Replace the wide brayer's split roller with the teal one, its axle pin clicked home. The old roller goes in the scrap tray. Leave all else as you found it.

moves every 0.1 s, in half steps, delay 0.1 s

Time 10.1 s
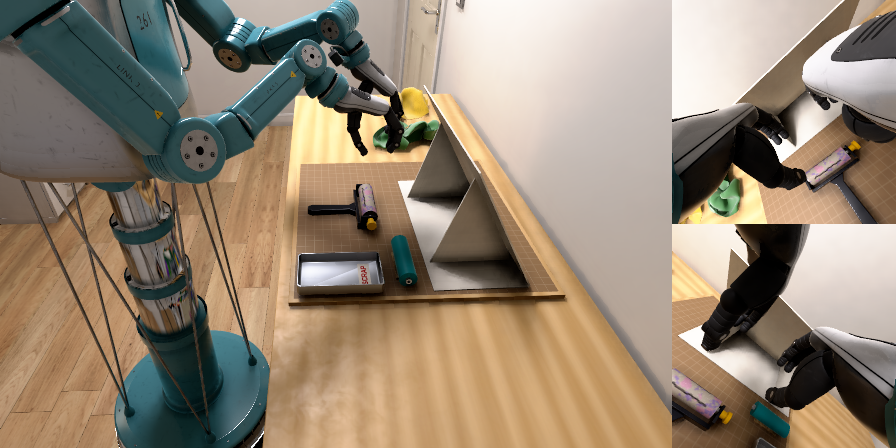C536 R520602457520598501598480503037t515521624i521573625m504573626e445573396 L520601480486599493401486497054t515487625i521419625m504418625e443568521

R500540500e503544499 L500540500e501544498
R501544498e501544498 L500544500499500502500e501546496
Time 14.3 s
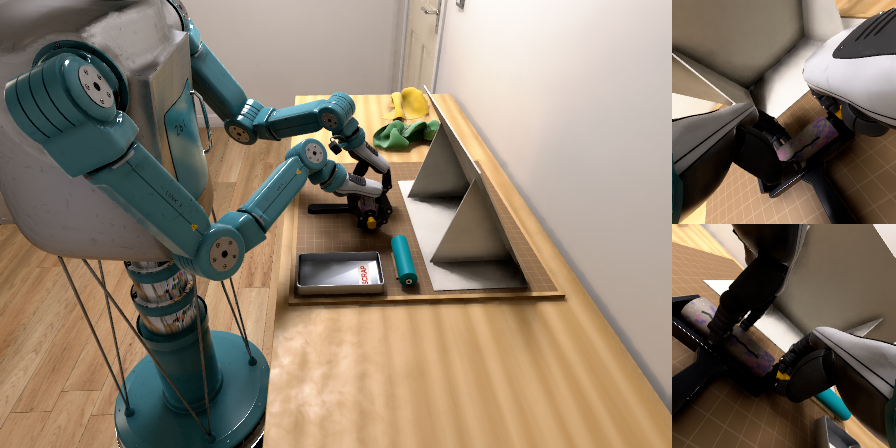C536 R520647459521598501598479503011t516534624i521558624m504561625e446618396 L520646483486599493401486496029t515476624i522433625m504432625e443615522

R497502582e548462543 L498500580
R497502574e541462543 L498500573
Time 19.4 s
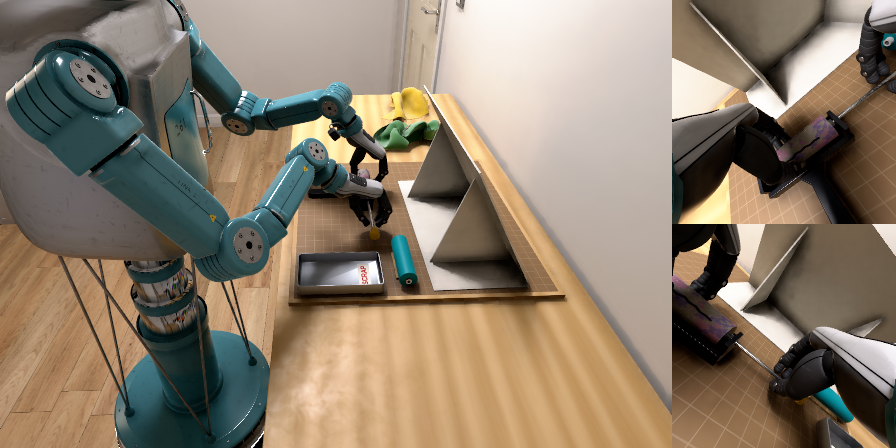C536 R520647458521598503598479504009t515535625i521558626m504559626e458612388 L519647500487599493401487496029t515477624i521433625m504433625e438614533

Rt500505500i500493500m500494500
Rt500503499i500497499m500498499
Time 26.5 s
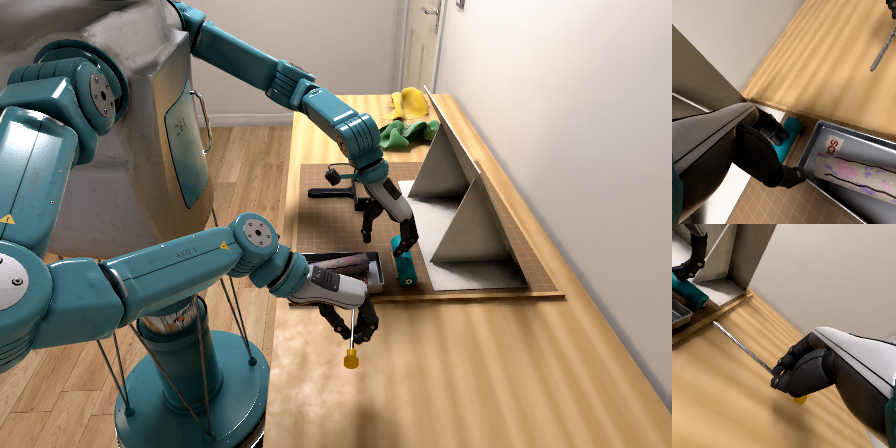C536 R506632364521598498597479490002t515538624i521554626m504556626e426567314 L525639426484599498409486539050t515486625i521421625m504421626e474585501

L547504516501446498500e505480467
L537504512501456498500e498492466
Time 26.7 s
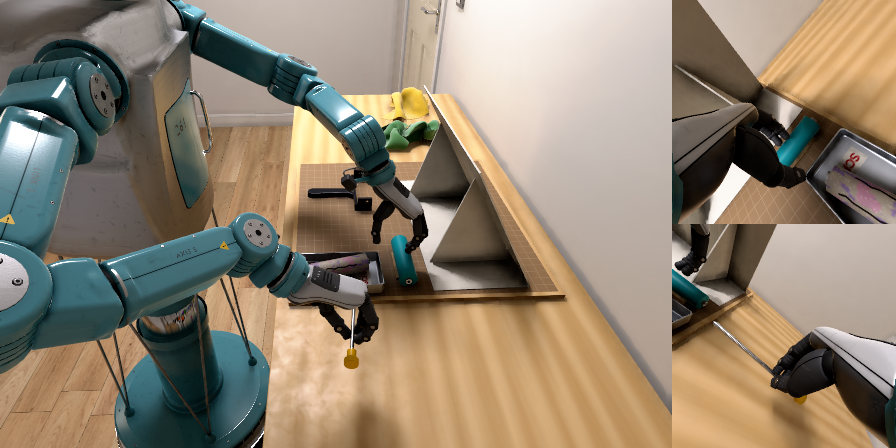C536 R506632364521598498597479490002t515538624i521554626m504556626e426567314 L529639428485599496404486523050t515486625i521421625m504421626e476581499

L525502509501468498500e500492474
L516502505501480498500e501490484
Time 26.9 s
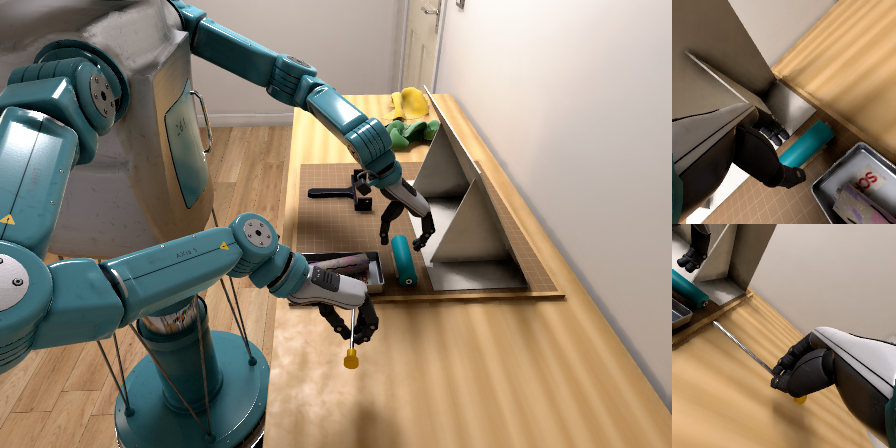C536 R506632364521598498597479490002t515538624i521554626m504556626e426567314 L534640429487599493401487503050t515486625i521421625m504421626e475580495

hold
hold
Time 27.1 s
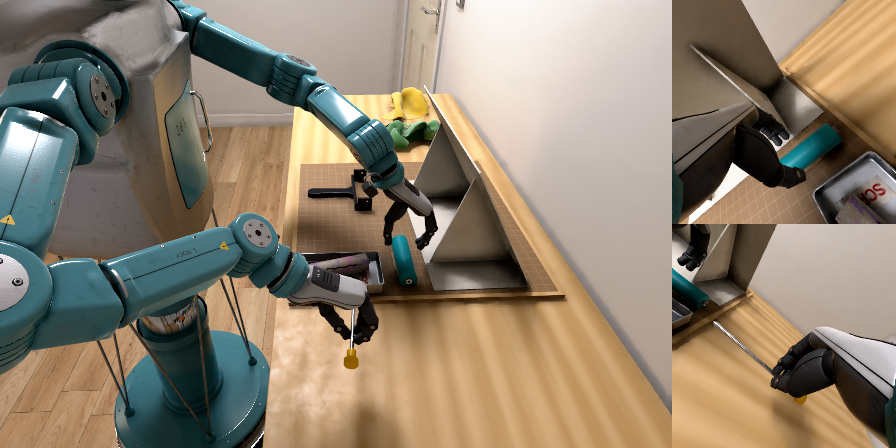C536 R506632364521598498597479490002t515538624i521554626m504556626e426567314 L535640430487599493401487497050t515486625i521421625m504421626e476579493

L500498500500500500500
hold
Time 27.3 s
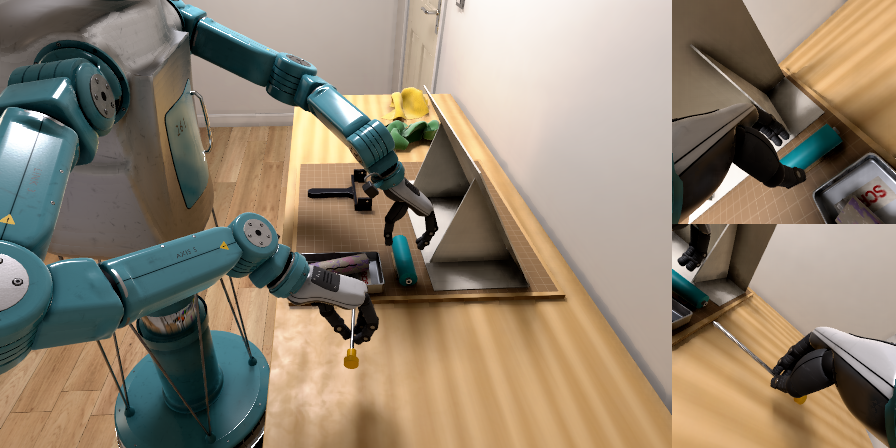C536 R506632364521598498597479490002t515538624i521554626m504556626e426567314 L535640430487599493401487497050t515486625i521421625m504421626e476579493

L500502500t500496500i500503500m500503500
L500512500t500494500i500505500m500505500
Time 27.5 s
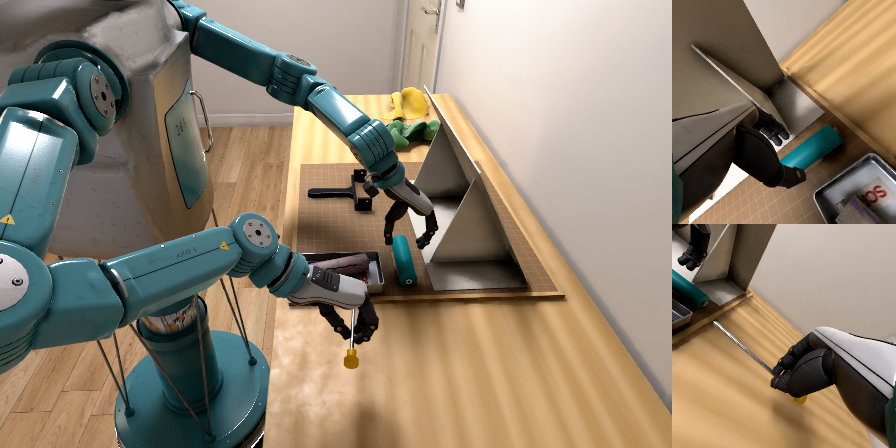C536 R506632364521598498597479490002t515538624i521554626m504556626e426567314 L535640430487599493401487496050t515486625i521421625m504421626e476578493

L500522500498500499500t500494500i500505500m500505500
L500530500t500495500i500505500m500505500
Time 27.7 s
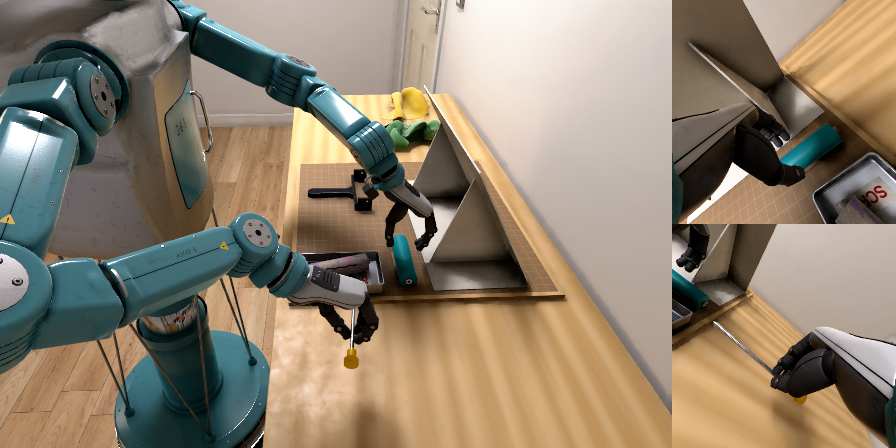C536 R506632364521598498597479490002t515538624i521554626m504556626e426567314 L535642430488599493401487497043t515482625i521424626m504424626e475579492

L500532500t500495500i500505500m500505500
L501524498t500495500i500505500m500505500
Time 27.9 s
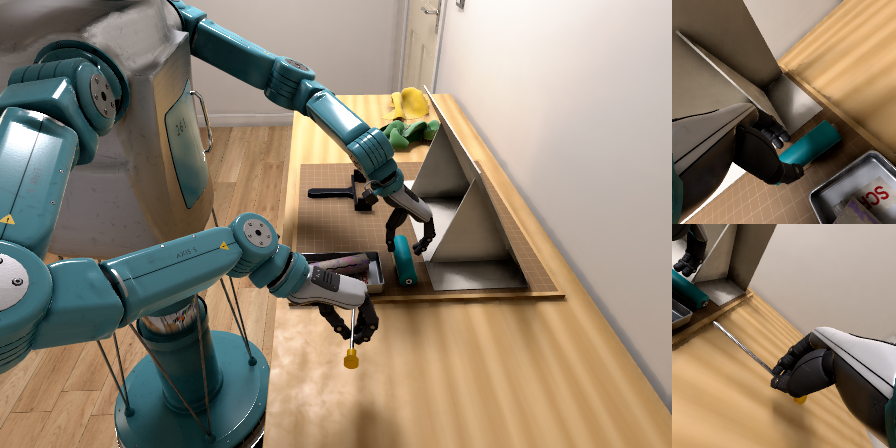C536 R506632364521598498597479490002t515538624i521554626m504556626e426567314 L535645430488599492401487497037t515479625i521427626m504427626e475580492

L500516500t500494500i500506500m500506500
Lt500499500i500506500m500506500
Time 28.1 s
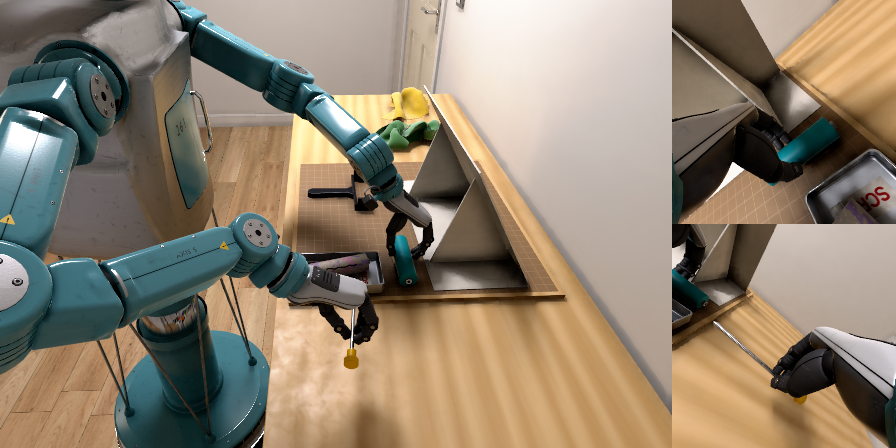C536 R506632364521598498597479490002t515538624i521554626m504556626e426567314 L536647430488599492401487497033t515478625i521430626m504430626e474582491

Lt500497499i500501500m500501500
Lt500489497i500505498m500503498
Lt501480495i500509497m501505498
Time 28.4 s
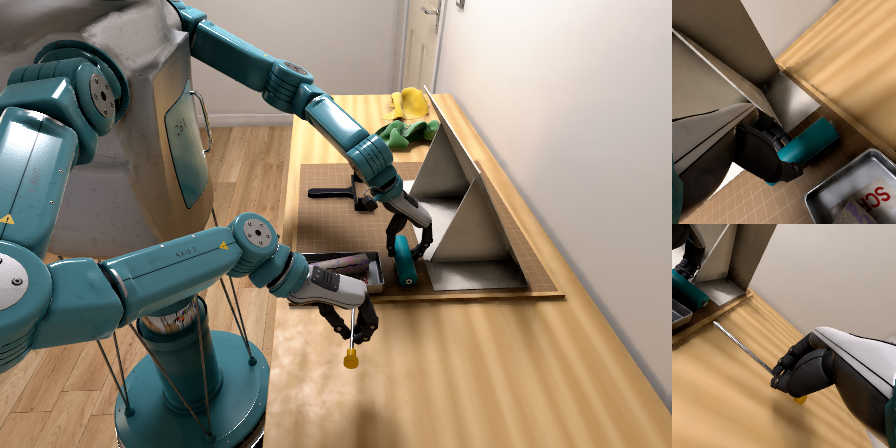C536 R506632364521598498597479490002t515538624i521554626m504556626e426567314 L536647430488599492401488497032t515478625i521432626m504432626e474582491

Rt502512496m500496498 Lt502476493i499513496m501507497
Ri500494498
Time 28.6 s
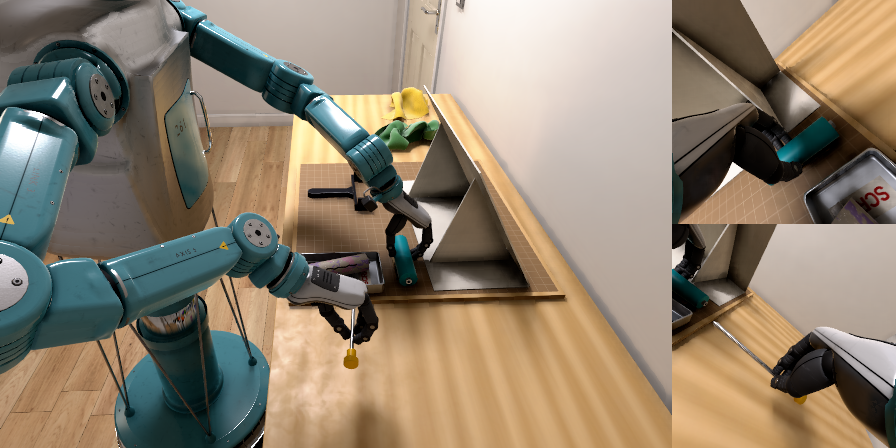C536 R506632364521598498597479490002t515538624i521554626m504556626e426567314 L535647430488599492401488497030t515477624i521433625m504432625e474582491

Rt503512496
Lt502478494
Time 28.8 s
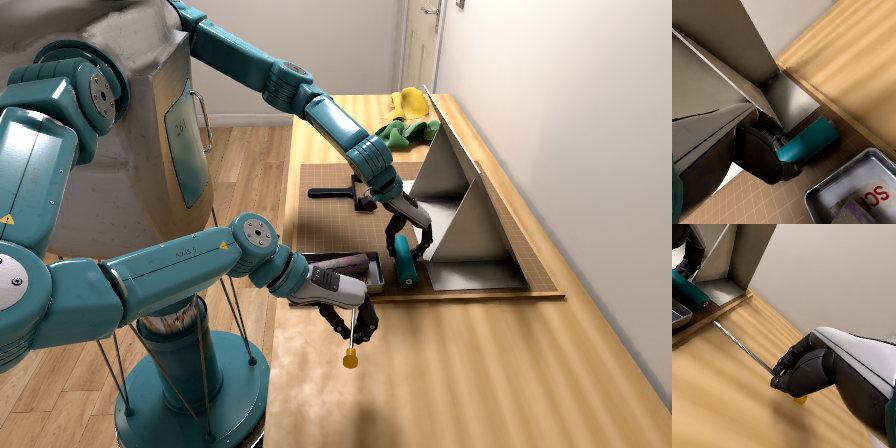C536 R506632364521598498597479490002t515538624i522555626m504555625e426567314 L535647429488599492401488497029t515476624i521433625m504432625e474582491

Rt502512496
Rt501512496
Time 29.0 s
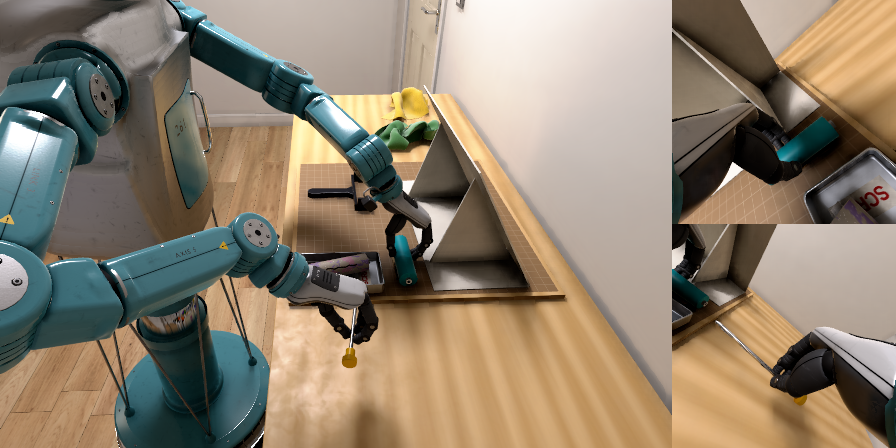C536 R506632364521598498597479490001t516539624i522555626m504555625e426567314 L535647429488599492401488497029t515476624i521433625m504432625e474582491

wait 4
L502496501
L501486503
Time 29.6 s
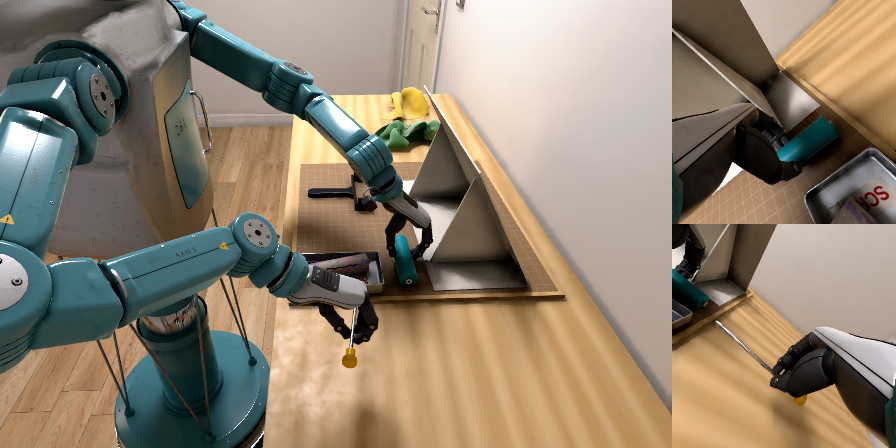C536 R506632364521598498597479490001t516539624i522555626m504555625e426567314 L535647429488599492401488497029t515476624i521433625m504432625e474582491

R502500504 L500470507
R501500513 L496458514
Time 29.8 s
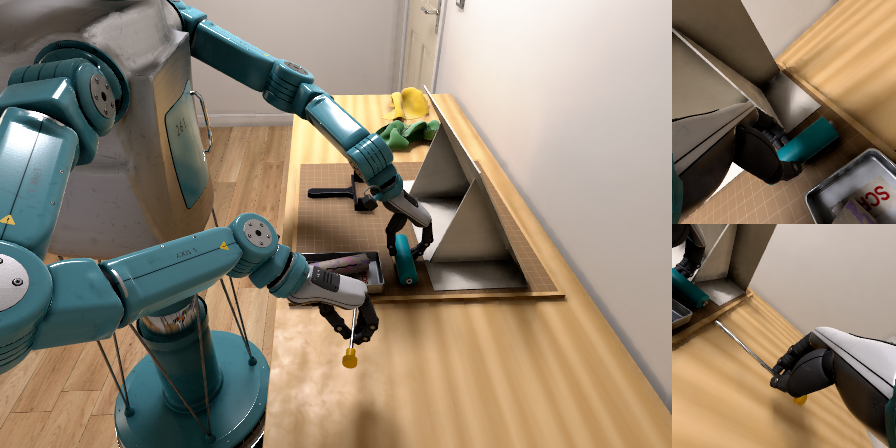C536 R506632364521598498597479490001t516539624i522555626m504555625e426567314 L535646430488599492401488497029t515476624i521433625m504432625e474581491

R505502537500498500500 L493458533
R512506563500496500500 L488464559e512488577
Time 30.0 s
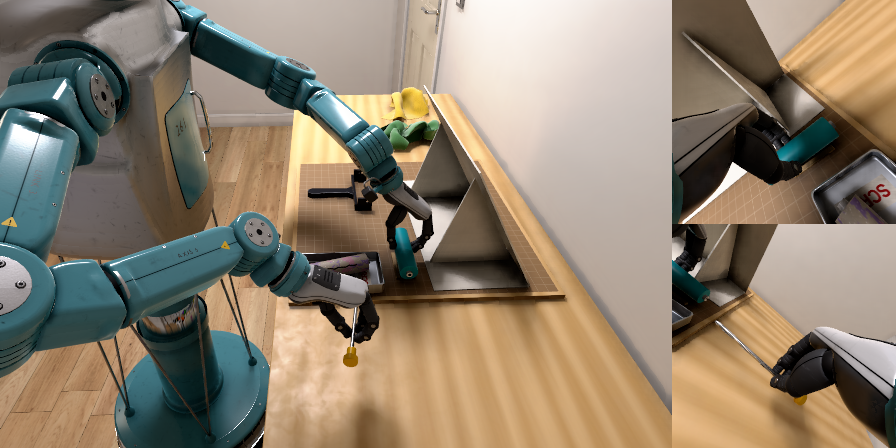C536 R506632365521598498597479490001t516539624i522555626m504555625e426569315 L535642431488599492401488496029t515476624i521433625m504432625e475580495

R518510593500494500500 L480480585e506494601
R522510617500492500500 L476492603499500502500e495502614
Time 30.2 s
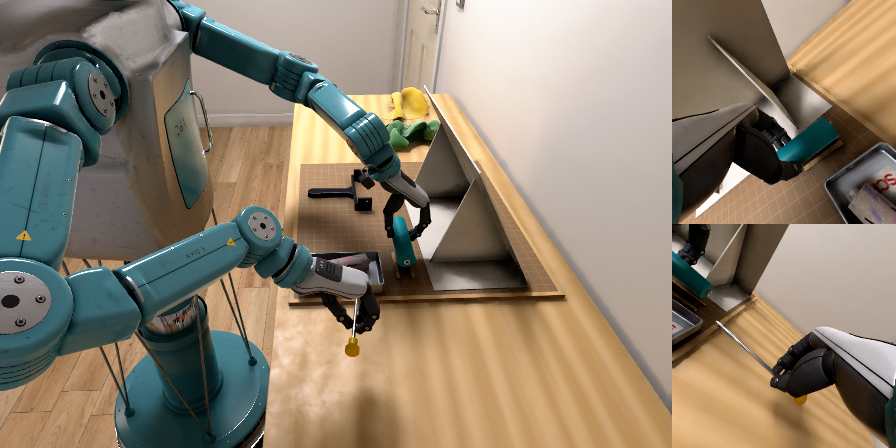C536 R507633371521598498597479491001t516539624i522555626m504555625e428576317 L534638437488599492401488496029t515476624i521432625m504432625e477579503

R525512631500490500500 L473500611e483506618
R525510633500490500500 L474500614e474502614
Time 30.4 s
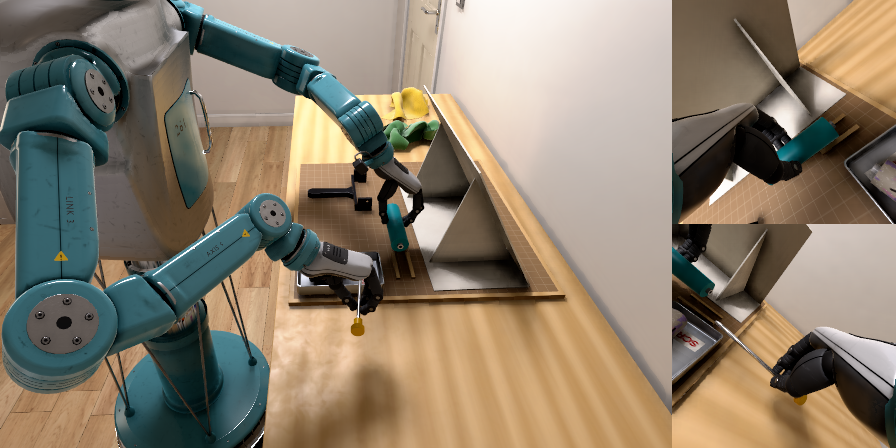C536 R509634383521598499598479494001t516539624i522555626m504555625e433588325 L531637448488599492401488496029t515476624i521432625m504432625e476580515

R525512633498490499500 L473502616499500502500e466498611
R525512633498492499500e563558608 L471502617498498503500e459494607
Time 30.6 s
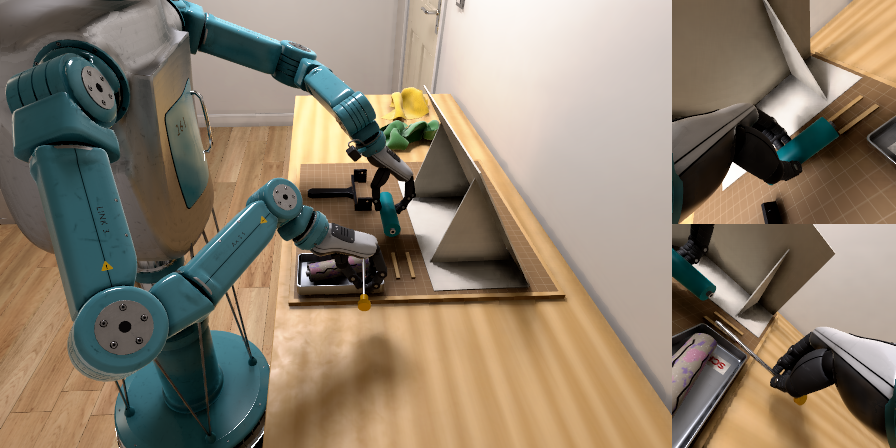C536 R512635398521598500598479498001t516539624i522555626m504555625e440599335 L529637460488599491401488496029t515476624i521432625m504432625e474580527

R524512632500492500500e558542609 L471502617e451490602
R523510630501490498500e549530608 L475500612499500502500e447486592
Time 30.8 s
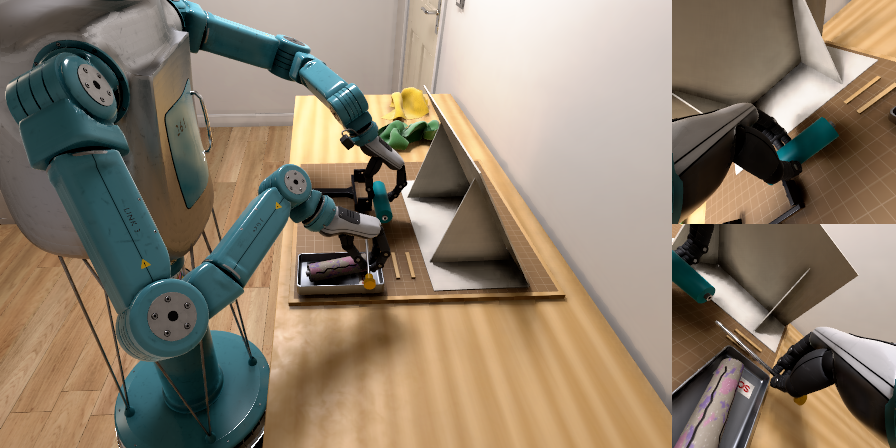C536 R515637412521598499598479501001t516539624i522555626m504555625e447606347 L525637473488599491401487496029t515476624i521432625m504432625e469579539

R521508618501490498500e540520600 L475500601e447484578
R518508600e532510587 L479500587499500502500e452486562
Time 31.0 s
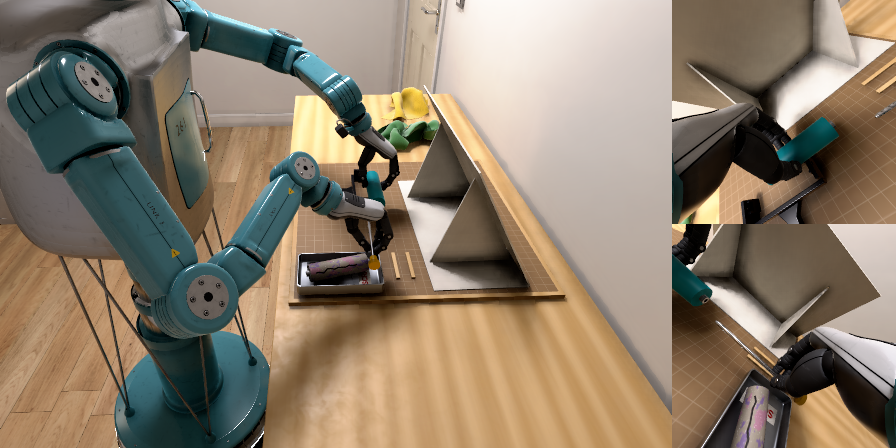C536 R518638426521598500598479504001t516539624i522555626m504555625e453609359 L523637485488599490401487496029t515476624i521432625m504432625e463578550

R514506571500496500500 L487500561e466488542
R508504543500496500500 L490500537
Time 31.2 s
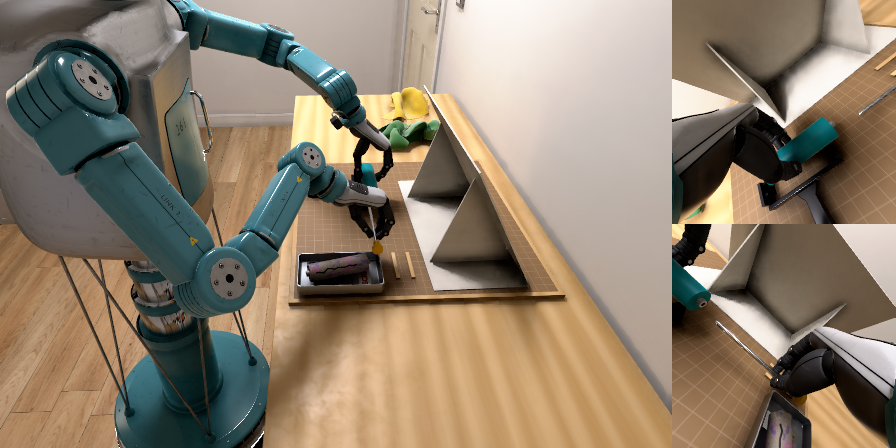C536 R520639438521598500598479507001t516539624i522555626m504555625e457610369 L520637495487599490401487496029t515476624i521432625m504432625e458576557

R504502519 L495500516
hold
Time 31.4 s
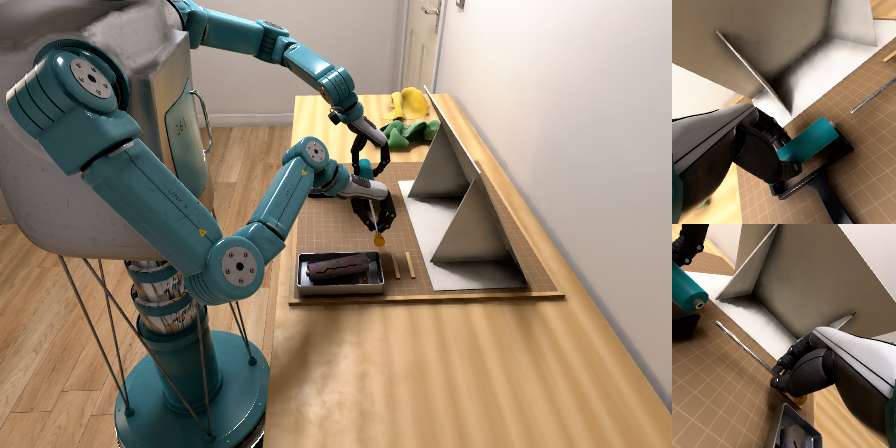C536 R521639443521598500597479508001t516539624i522555626m504555625e458610374 L519637499487599490401487496029t515476624i521432625m504432625e455575560

R500500500503500499500
hold
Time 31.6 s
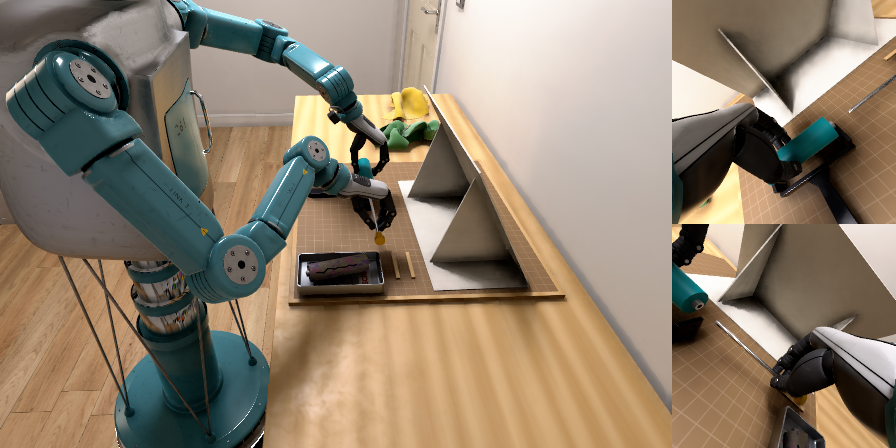C536 R521639444521598501597479508001t516539624i522555626m504555625e458610374 L519637499487599490401487496029t515476624i521432625m504432625e455575560

hold
R499502502 L500504500504502501500
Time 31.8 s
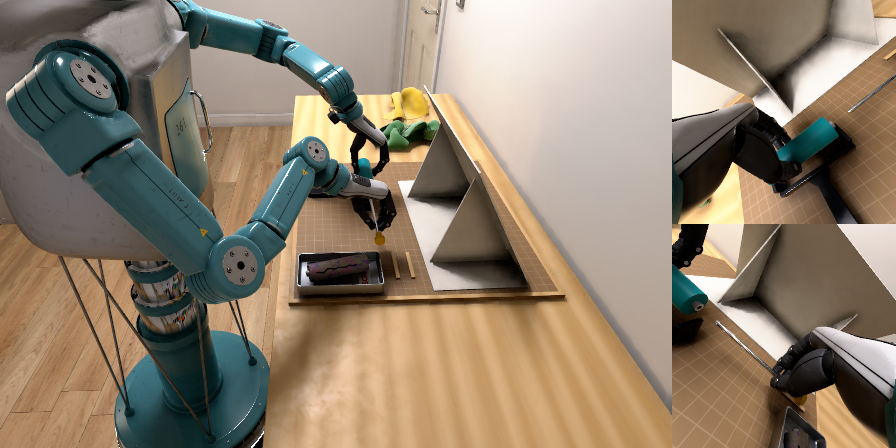C536 R521639444521598501597479508001t516539624i522555626m504555625e458610374 L519638499487599490401486496029t515476624i521432625m504432625e455575560

R497502505498502499500 L500512500507506500500
R495506508497502501500 L501516498507504500500
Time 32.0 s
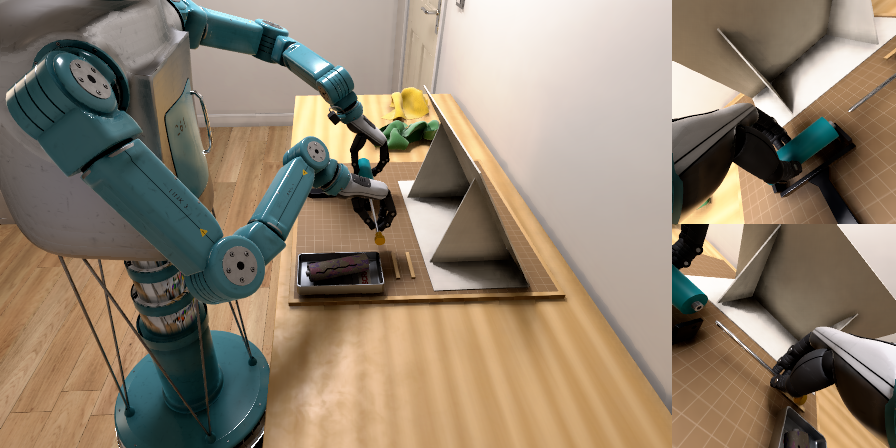C536 R521639444521598502597479508001t516539624i522555626m504555625e458610374 L519638499487599491401486496029t515476624i521432625m504432625e455576560

R494508513497502501500 L499516497504502501500
R494512513497504501500 L499514497
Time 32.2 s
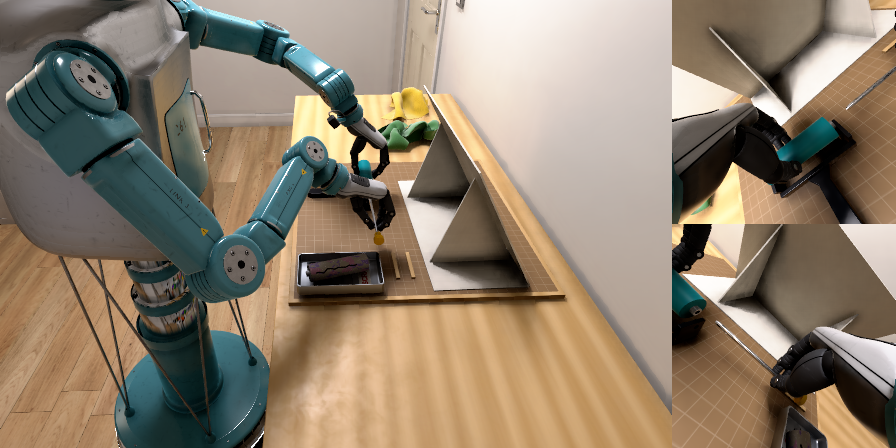C536 R521640445521598500597479507001t516539624i522555626m504555625e458611376 L519640499487599494401487498029t515476624i521432625m504432625e456576559

R495514511 L499512497
R497518508498502499500 L500512500497500501500
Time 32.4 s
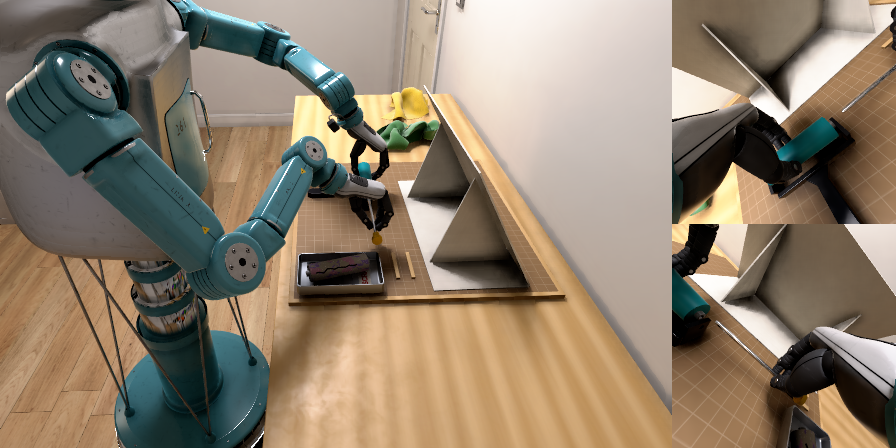C536 R520641446521598499598479506001t516539624i522555626m504555625e458611378 L519641499486599495401486498029t515476624i521432625m504432625e456577558

R499520502 L499514502493500500500
R500518500 L501514503491500499500
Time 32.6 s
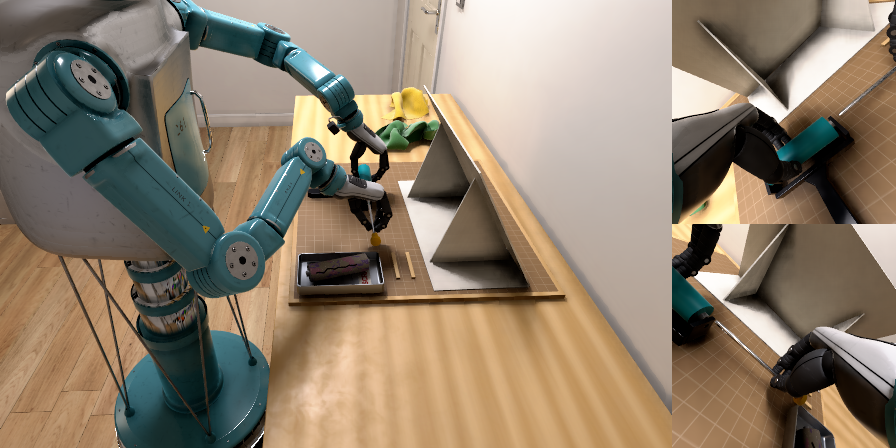C536 R520643447521598499598479506001t516539624i522555626m504555625e457612379 L519643499486599494401486498029t515476624i521432625m504432625e456578558

R500514500 L501512503493500500500
R500512500 L501510503496500499500
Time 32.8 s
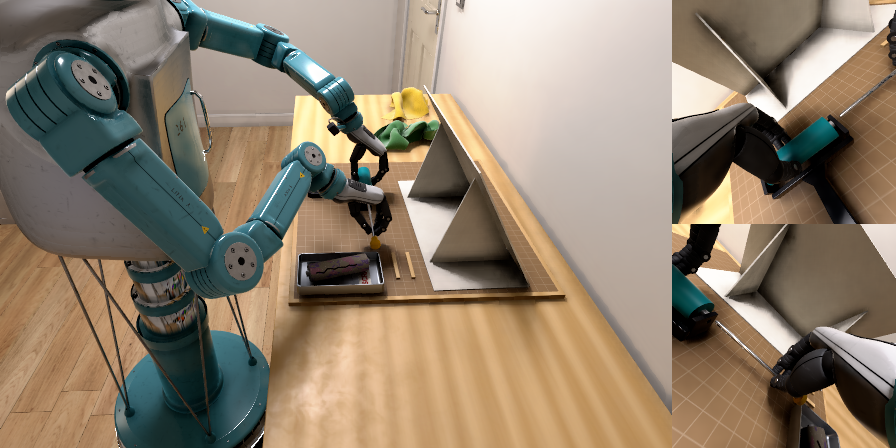C536 R520645447521598498598479505001t516539624i522555626m504555625e457612379 L519644499486599492401486499029t515476624i521432625m504432625e455578559

R500508500 L499508502
L500504500498500499500
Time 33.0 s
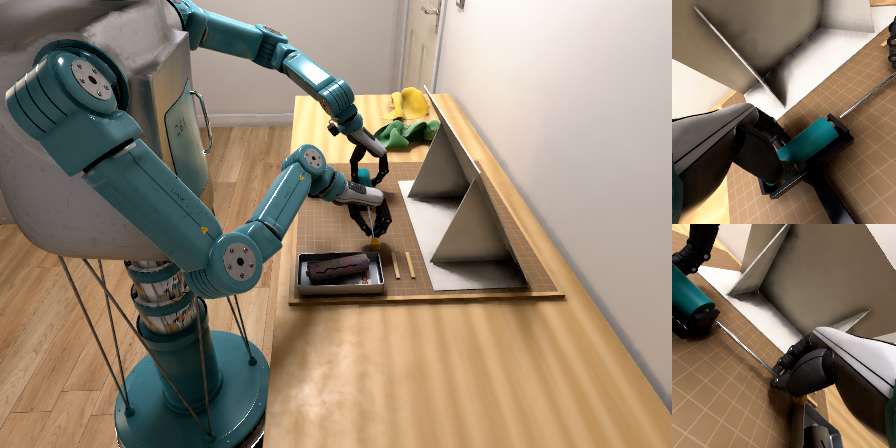C536 R520646447522598498598479505001t516539624i522555626m504555625e456613379 L519646499486598489401486499029t516476624i521432625m504432625e454579559

L500504500
R500500500
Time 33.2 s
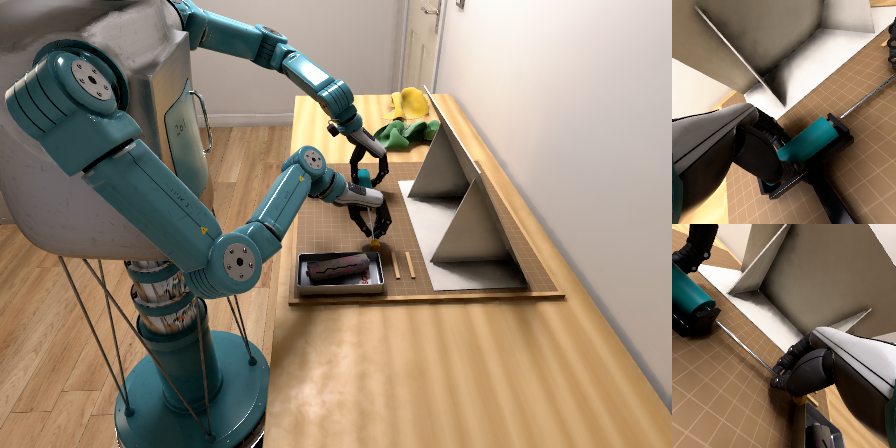C536 R520647447522598498598479505001t516539624i522555626m504555625e456613379 L519646499487598489401487499029t516476624i521433625m504432625e454579559

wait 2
R501500503
R501500506
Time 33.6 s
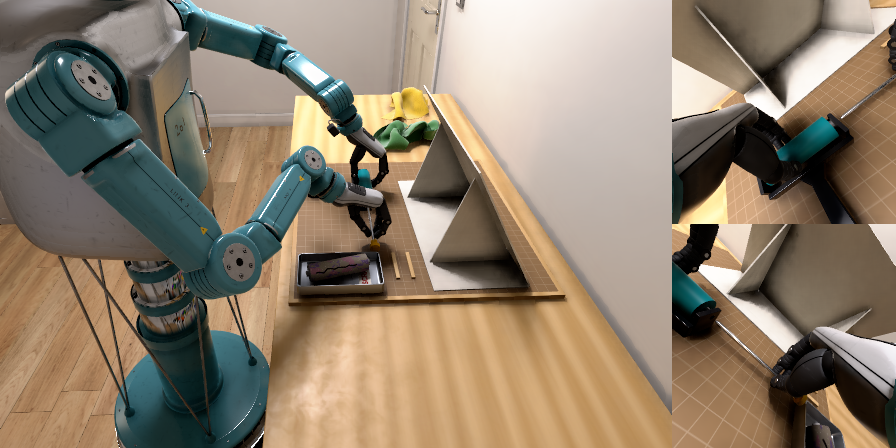C536 R520647447522598498598479506001t516539624i522555626m504555625e456613379 L519646499487598488401487499029t516476624i521433625m504432625e454579559

R502500508
R502500511
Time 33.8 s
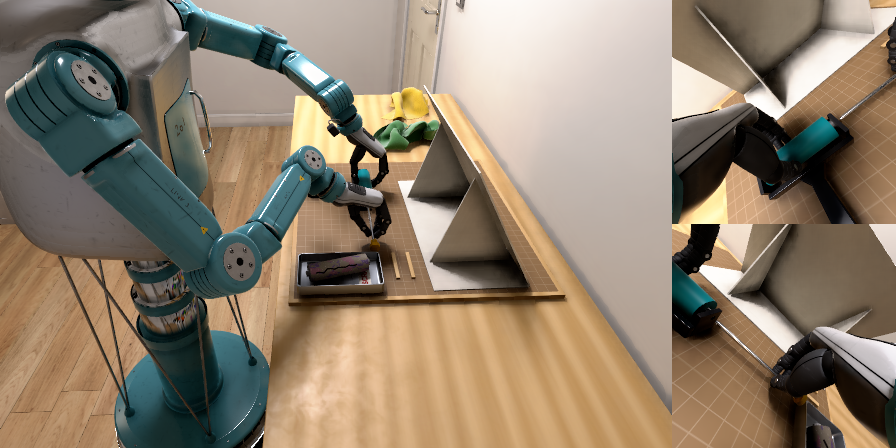C536 R520647448521598498598479505001t516539624i522555626m504555625e456613379 L519646499487598488401487499029t516476624i521433625m504432625e454579559

R501500513
R500500512
